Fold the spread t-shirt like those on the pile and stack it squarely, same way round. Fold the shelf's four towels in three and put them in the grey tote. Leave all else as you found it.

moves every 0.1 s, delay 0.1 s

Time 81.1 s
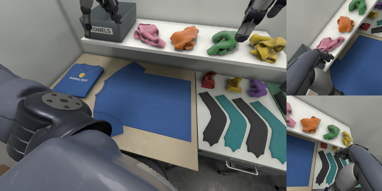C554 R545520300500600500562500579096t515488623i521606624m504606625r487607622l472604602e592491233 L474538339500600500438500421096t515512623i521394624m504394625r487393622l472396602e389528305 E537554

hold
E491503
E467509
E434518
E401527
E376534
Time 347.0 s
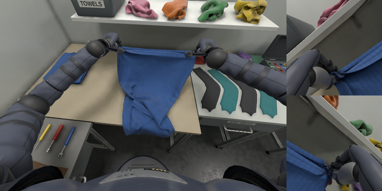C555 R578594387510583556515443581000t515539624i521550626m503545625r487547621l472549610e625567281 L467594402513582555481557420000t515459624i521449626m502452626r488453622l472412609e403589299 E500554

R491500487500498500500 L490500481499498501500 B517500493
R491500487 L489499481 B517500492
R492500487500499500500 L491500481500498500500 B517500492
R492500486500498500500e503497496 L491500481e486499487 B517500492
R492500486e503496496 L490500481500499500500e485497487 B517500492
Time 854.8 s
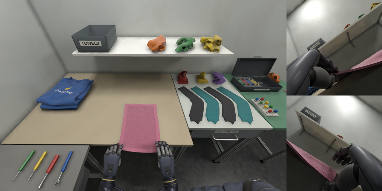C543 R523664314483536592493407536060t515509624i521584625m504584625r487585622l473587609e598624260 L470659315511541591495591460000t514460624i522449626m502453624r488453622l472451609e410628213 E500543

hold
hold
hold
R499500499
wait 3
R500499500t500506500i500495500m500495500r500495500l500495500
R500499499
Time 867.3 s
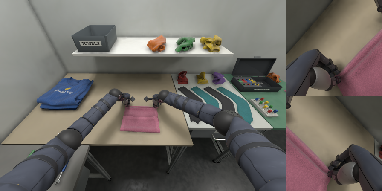C543 R525659390500600500485500599000t516538625i522551626m502547625r487547622l473549609e580590307 L473659394500600501470501405000t515465625i521449625m504451626r488453622l472451609e429607299 E500543

Rt504536481i498481491 Li498519491
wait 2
Rt504537481i498479490
hold
Rm503490494
hold
R502504500 L498503500
R502500500 L498499500500499500500
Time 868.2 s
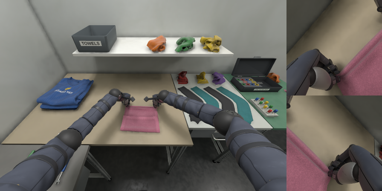C543 R525659390500600500485500599000t516539625i521551626m503548626r487547622l473549609e580590307 L473659394500600501470501405000t514463625i521448625m502453626r488453622l472451609e429608299 E500543

R502494499501500500500 L498494500501499500500
R502486498503500500500 L499485499502500500500
R502478496504500500500 L499477496504500499500
R501475491506500501500 L499474491507500498500
R501475486509500501500 L498475486509500498500e476506485
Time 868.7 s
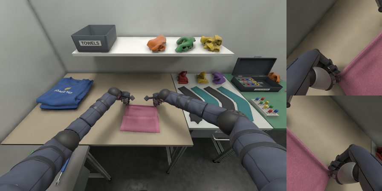C543 R525655389500600503485497599000t516539625i522552626m503548626r487547622l473549609e584589305 L473655393501600503471503404000t514463625i521448626m502453626r488453622l472451609e426608297 E500543

R501478482511500502500 L498478480510500497500
R501482479511500502500e524502487 L499482477510500497500
R500489476510500502500e521504487 L499488476510500497500
R500493476510500502500 L499493476511500497500
R500497476511500501500 L498496475511500497500
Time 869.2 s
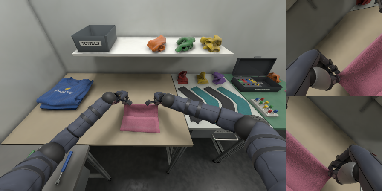C543 R525643380497597522486477596000t516540625i522552626m503548626r487547622l473549609e596589300 L472643383506597522472523407000t514463625i521448626m502453626r488453622l472451609e414614287 E500543

R499497476511500501500 L498497475511501496500
R499499476511500502500 L498499475510501496500
R500500478511500502500 L498500476510500497500
R500503479511500502500e508513484 L499502478510500497500
R500506481511500502500 L499506479511500497500
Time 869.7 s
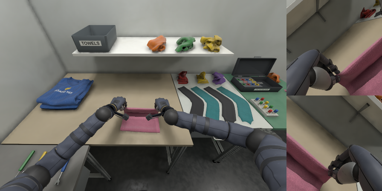C543 R525641368494591542487458590000t516540625i522552626m503548626r487547622l473549609e604597290 L471641371512590541474543414000t515462624i521448626m502453626r488453622l472451609e407622270 E500543

R499509481511500502500 L499510480511500497500
R499512481511500501500 L499512481510500497500
R500514482511500501500 L499513482510500497500
R500516483511500502500 L499516482511500497500
R500517485510500502500 L499517484510500497500
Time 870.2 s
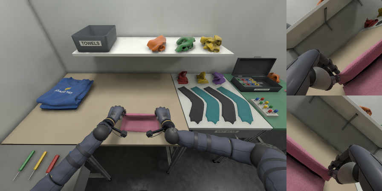C543 R524646358492580560488440579000t516540625i522553626m503548626r487547622l473549609e605606281 L471645361517579558477561424000t515462624i521447626m502453626r488453622l472451609e409630250 E500543

R500516486508500501500e497512489 L499517486508500497500
R500513490506500501500e497508493 L499513490506500498500
R499509494504500501500e497506495 L499510493504500499500
R499505497 L500505497
R500502499501500500500 L500502499501500500500
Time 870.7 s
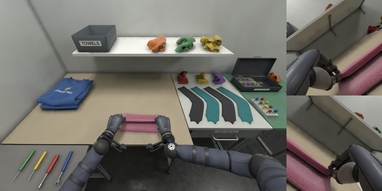C543 R524653352490571570490429570000t516541625i522553626m503549626r487547622l473549609e604612275 L470653354521570568480571433000t515462624i521447626m502452626r488453622l472451609e419635234 E500543

L500500500
hold
L500500500
R500501497 L500501497
R500502493 L500503493
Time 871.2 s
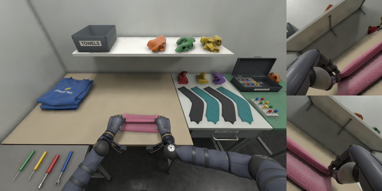C543 R524653352490570571490429569000t516541625i522553626m503549626r487547622l473549609e604612274 L470653354521569569480572434000t515462624i521447626m502452626r488453622l472451609e420636233 E500543

R500502492 L500502492
R500501494 L500501494
R500501497
hold
hold
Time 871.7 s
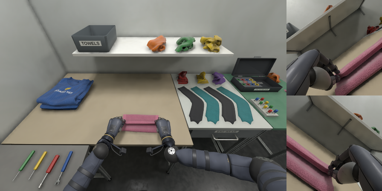C543 R524654349490570571490429569000t516541625i522553626m503549626r487547622l473549609e604613273 L470654351521569569480572434000t515462624i521447626m502452626r488453622l472451609e421636230 E500543

hold
R500499499i497478490m502489494 L500499499m503510494
R500498499t502524488i498487494m501497496r500506500l498505501 L500498499t503476489i499511494m502503497r500496500l499494501
R500497499t499500497i499505499m501509498r499516501l498516501 L500497499t501498498i500494499m501488500r500487501l498486501
R500496499t498484500i499515500m500523501r500523500l500520500 L500496499t500514500i500485500m500481501r499474502l499475500
R500496499t499479501i500517499m501519500r500519500l500517500 L500496498t500519501i500485500m501478501r500482500l501481500
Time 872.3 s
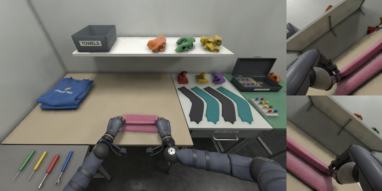C543 R524654349490570571490429569000t516542624i521555626m504551625r487553622l471554610e605613273 L470654351521569569480572434000t515460624i521445626m503449625r488449622l471446610e421636230 E500543

R500497497t499479501i500516498m501518500r501510499l500511499 L499498497t500519501i500485500m501484499l501491499
R500498493t500491501i500509499r500504499l501507499 L499498494t500508501i500493500m501493499r501496498l502496499
R500498490t500498500i500502500m500502500l501504499 L500497490m500499499
R501497488t500501500r500501500 L500497487t500499500i500501500r500497500
R501496486e505498497 L499497486
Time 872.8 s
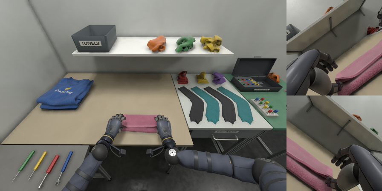C543 R524652346490570571490429569038t515521625i521574625m505574625r487571621l472573609e606613272 L470652348521569569480572434036t515479625i521428626m504428625r488429621l472427609e420635228 E500543

R501494484i500498500 L498494485
R501491484i500499500 L497491484
R503487486499500500500 L497487485499500500500
R504484488498500500500 L496484488498500501500
R505483492497500499500 L496483492497500501500
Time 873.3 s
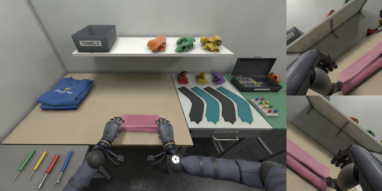C543 R525648338490570570490429570035t515522624i521571625m504572625r487572622l472574609e609611269 L469648340520570569479572433034t515478624i521429625m504428625r488428622l473426609e416633221 E500543

R505485495497500499500 L496485495
R502491498 L497491498499500500500
L499497500499500500500
hold
hold
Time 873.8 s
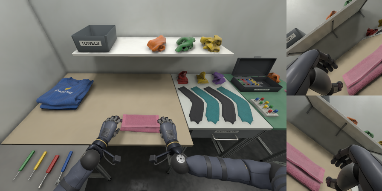C543 R527642336490573568489432572035t515522624i521571625m504572625r487572622l472574609e612609268 L467642338520572566479569431034t515478624i521429625m504428625r488428622l473426609e410630222 E500543

hold
hold
R499500503500499500500 L502500502
R498500507500497500500 L503500506e499500508
R497500512501495500500 L506501511501501500500e499501514
R496501516501493501500 L508502515501502500500e501503517
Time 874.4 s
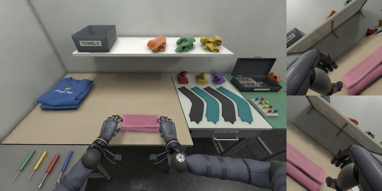C543 R526642337489573568488431572035t515522624i521571625m504572625r487572622l472574609e612608269 L468642339520572566479569431034t515478624i521429625m504428625r488428622l473426609e409631224 E500543

R495503519501491501500 L509502518501502500500
R495503522501490500500e503489511 L510502521501502500500
R496504523501489500500e502489511 L510504522501503499500
R496504523501489501500e501492509 L509505523501503499500
R496505523501490501500e499494508 L508505523501502500500
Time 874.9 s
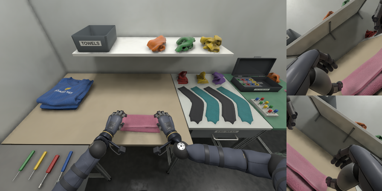C543 R523643348477571566477430567035t515522624i521571625m504572625r487572622l472574609e613604274 L473643349523571567476571433034t515478624i521429625m504428625r488428622l473426609e411632235 E500543

R497506524501490501500e496496508 L509506523501502500500
R497509525501493500500e493500509 L508508525
R497511524501497500500e489504510 L508511526501501499500
R498513518 L506514520
R499515511 L502515512
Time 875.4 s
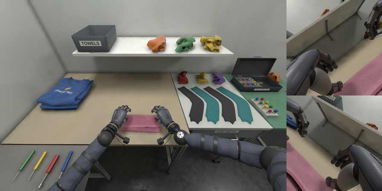C543 R521648361468570564468429562035t515522624i521571625m504572625r487572622l472574609e610603278 L478647363525570567475572435034t515478624i521429625m504428625r488428622l473426609e417634247 E500543

R500514504500500500500 L500514505
R500511501 L500511501
R500506500
L500502500
hold
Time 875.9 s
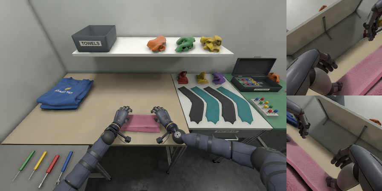C543 R521654364467570564468428562034t515523624i521571625m504572625r487572622l472574609e607606279 L479654366526569567475572436033t515477624i521429625m504428625r488428622l473426609e421635248 E500543

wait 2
Rt500499501
R500501499 L500501498t500502500
R500500496t500498501 L500500495
R500500490 L500500490
R500500484 L500500484t500503501
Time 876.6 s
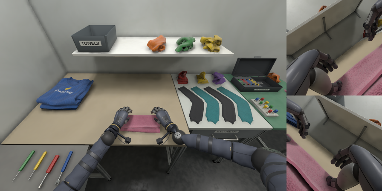C543 R521654362467570564468429562033t515524625i521571625m504572625r487572622l472574609e607606278 L479654364526569567475572435033t515476624i521429625m504428625r488428622l473426609e421635247 E500543

R500500480 L500500479
R500500478t501497500 L500500476t500503501
R499501476t501496500e507500491 L499500475
R500500476e507499492 L499500474t500503501
R499501475e507500491 L500501474
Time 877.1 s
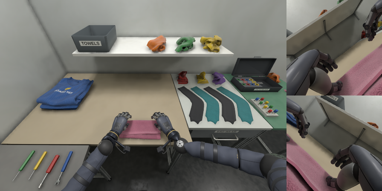C543 R521654352467570564468428562033t515523624i521571625m504572625r487572622l472574609e611607274 L478654354526569567475572435033t515477625i521429625m504428625r488428622l473426609e421636236 E500543

R500501475 L500501474t500503500
R500500475 L500500474t500504500
R500500476 L500500474
R500501477 L500501476
R499501479 L500501478
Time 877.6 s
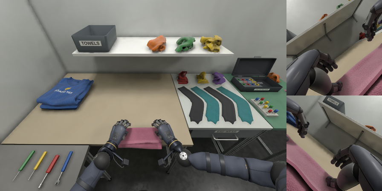C543 R520654338467570564468428562034t515523624i521571625m504572625r487572622l472574609e614607268 L478654338526569567475572435034t515477625i521429625m504428625r488428622l473426609e421635222 E500543

R499500484t500496500 L500501482t500504500
R500500489 L500500488
R500501493t499496500 L500500494
L500501497
hold
